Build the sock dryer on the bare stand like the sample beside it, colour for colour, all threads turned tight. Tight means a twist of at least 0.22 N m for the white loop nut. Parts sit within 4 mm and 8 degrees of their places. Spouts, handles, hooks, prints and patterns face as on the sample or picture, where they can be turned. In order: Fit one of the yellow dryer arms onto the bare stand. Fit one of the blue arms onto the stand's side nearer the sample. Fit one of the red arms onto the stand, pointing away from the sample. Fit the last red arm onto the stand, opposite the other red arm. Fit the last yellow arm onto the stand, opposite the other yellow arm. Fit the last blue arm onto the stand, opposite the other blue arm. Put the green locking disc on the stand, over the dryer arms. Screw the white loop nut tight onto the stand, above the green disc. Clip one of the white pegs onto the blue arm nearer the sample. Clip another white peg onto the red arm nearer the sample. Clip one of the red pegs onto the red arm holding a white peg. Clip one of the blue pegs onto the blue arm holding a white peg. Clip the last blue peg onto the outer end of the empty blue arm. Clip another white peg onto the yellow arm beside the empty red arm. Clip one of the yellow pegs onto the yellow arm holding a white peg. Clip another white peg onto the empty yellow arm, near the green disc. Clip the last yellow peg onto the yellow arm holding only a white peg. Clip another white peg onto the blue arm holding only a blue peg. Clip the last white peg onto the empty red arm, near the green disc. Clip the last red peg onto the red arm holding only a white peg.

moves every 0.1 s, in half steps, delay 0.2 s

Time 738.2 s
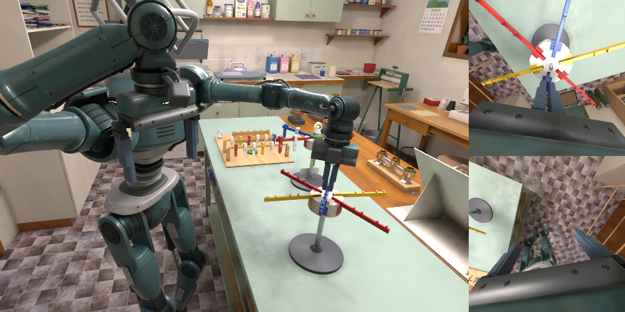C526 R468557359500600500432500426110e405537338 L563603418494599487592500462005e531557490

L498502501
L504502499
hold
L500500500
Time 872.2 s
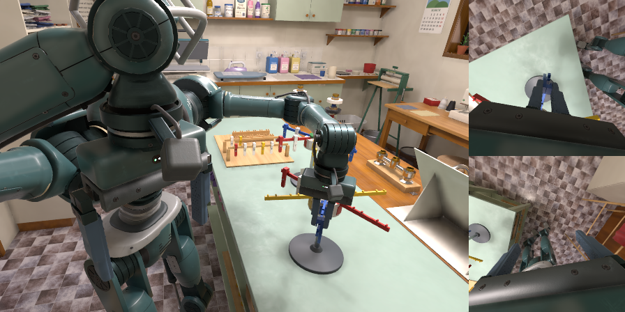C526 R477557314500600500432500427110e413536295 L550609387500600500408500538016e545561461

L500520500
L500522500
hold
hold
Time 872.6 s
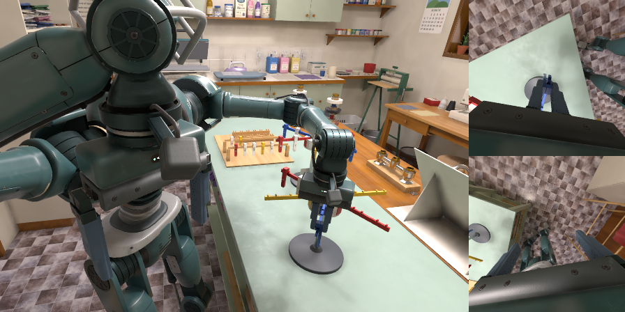C526 R477557314500600500432500427110e413536295 L550611387501600499408501538016e545562461

hold
L500504500500500500511
L501500498
L501498498
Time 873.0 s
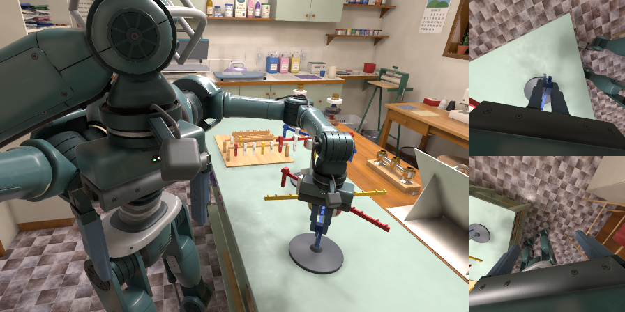C526 R477557314500600500432500427110e413536295 L550612387501600500408501538018e545562461

hold
hold
hold
hold
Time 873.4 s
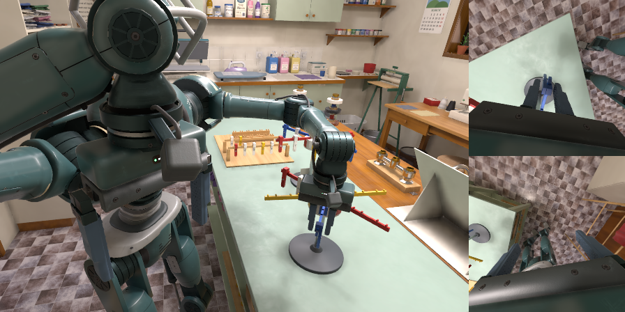C526 R477557314500600500432500427110e413536295 L551612387501600500408501538027e545562461

hold
L499478502
L501456504
L504440516500496500500
L504440537500492500505
L508444571500484500500
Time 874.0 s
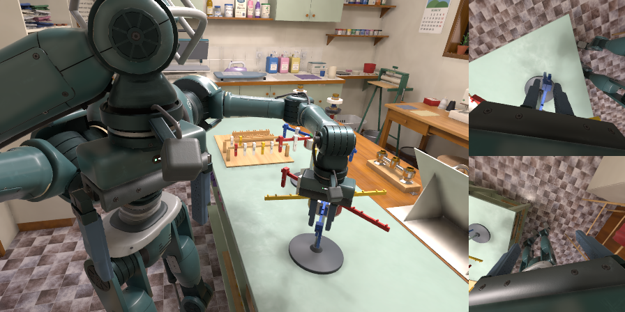C526 R477557314500600500432500427110e413536295 L551606387501600499408501538027e545558462

L511452603500478500500
L512458622500472500500
L510466628499468502500
L509478632501464502500
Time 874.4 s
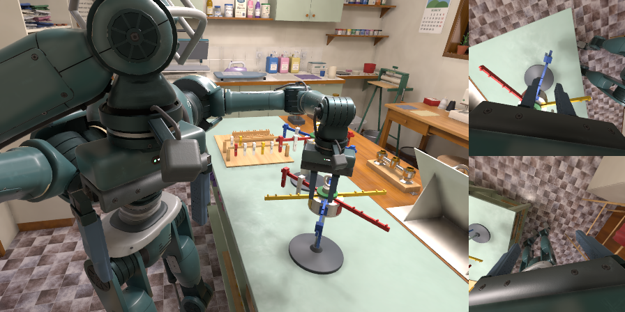C526 R477557314500600500432500427110e413536295 L553594404501600499403501526032e545554480

L508492636502462501500
L506504637502460501500
L504510637502458501500
L500512635502456501500
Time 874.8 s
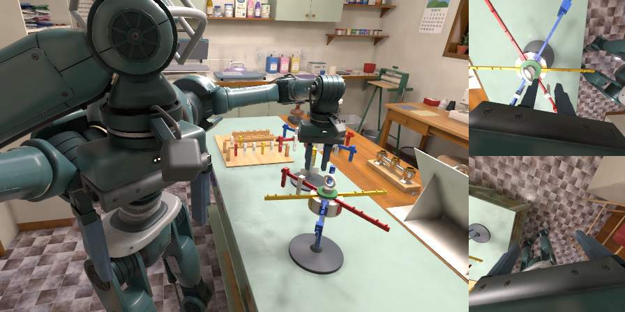C526 R477557314500600500432500427110e413536295 L555591436501600499400501496032e538555506

L498514635500454500500
L494514636500454500500
L490514635502454501500
L483514635502452501500
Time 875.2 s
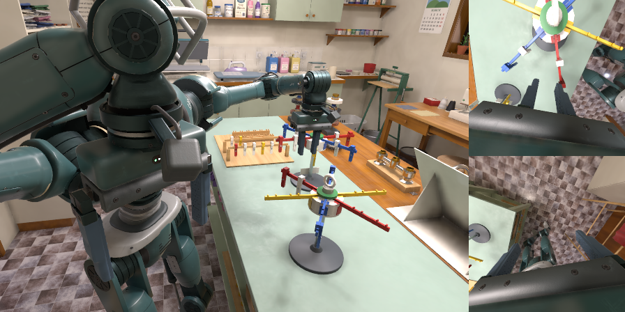C526 R477557314500600500432500427110e413536295 L554593461501600499405501467032e522558529

L480514634502450501500
L476512631500452500500
L472514629500452500500e388506546
L468514630500452500500e392510535
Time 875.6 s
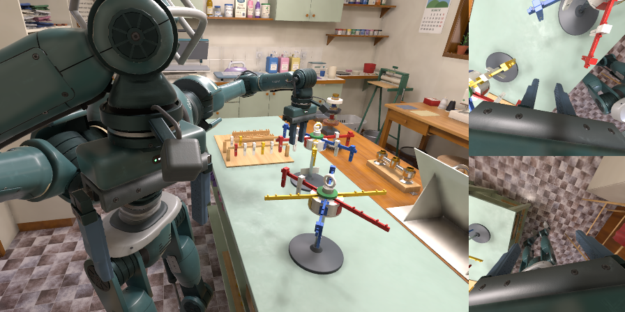C526 R477557314500600500432500427110e413536295 L550596493501600500425501433032e499559544

L464514629501452502500e395510525
L458514629501452502500e399506516
L454516628500454500500e400496508
L452516621500456500500e408486500
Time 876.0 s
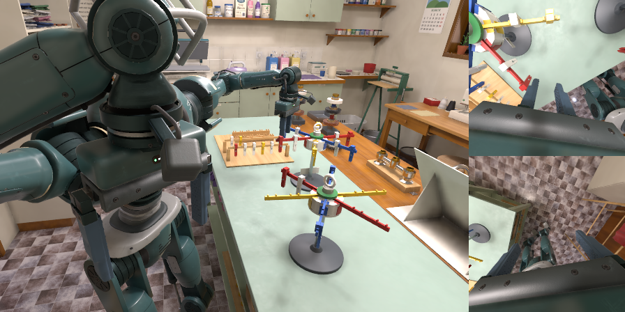C526 R477557314500600500432500427110e413536295 L544599517500600500450500414032e476561550

L450522619502458501500e418488497
L453540611502462501500e429498494
L456560602500466500500e442508493
L455576597500470500500
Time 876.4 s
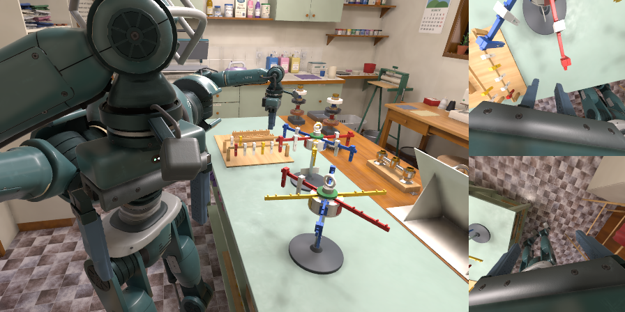C526 R477557314500600500432500427110e413536294 L533603542500600500479500402032e459560550

L453584595502472501500
L452584592502472501500
L452584592502472501500e481520494
L453580590501476498500e490526497
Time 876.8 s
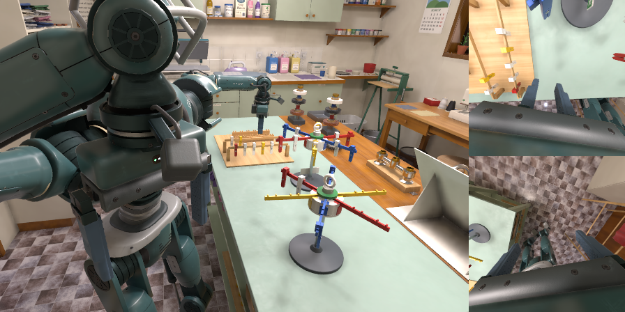C526 R477557314500600500432500427110e412536294 L522622565500600500504500400032e450561548

L456576585501480498500e495530496
L464560566502484501500
L477542543502490501500
L491518522
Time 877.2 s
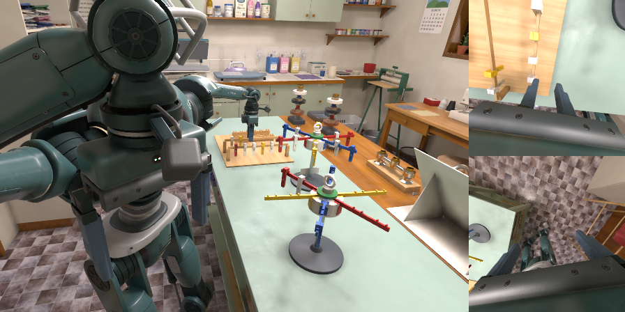C526 R477557314500600500432500427110e412535294 L514636581500600500518500402032e450567548

L498504508
hold
L501500498500498500500
hold
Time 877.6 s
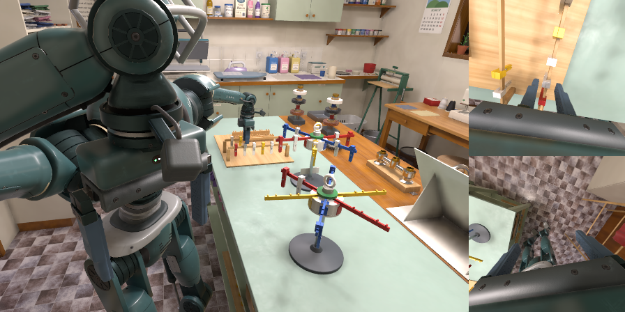C526 R477557314500600500432500427110e412535294 L512640586500600500521500402032e450567548

hold
L498514499
L496530499
L496532501
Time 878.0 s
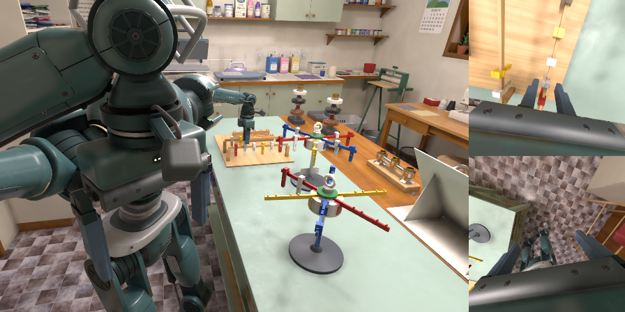C526 R477557314500600500432500427110e412535294 L512641585500600500522500402032e450568548

L498524501
hold
L501504498
hold
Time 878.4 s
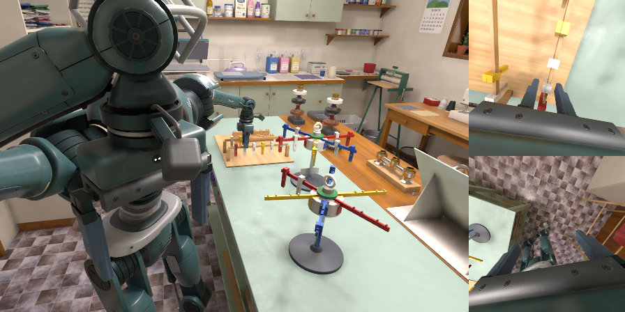C526 R477557314500600500432500427110e412535294 L511646585500600500522500402032e451569548

L500500500501500498468
hold
hold
hold
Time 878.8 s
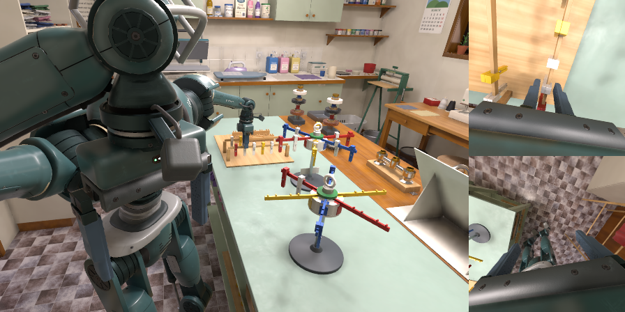C526 R477557314500600500432500427110e412535294 L511646585501600500522500402018e450569548

hold
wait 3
L499480502
L499456504e490486499
L499422504e489478501
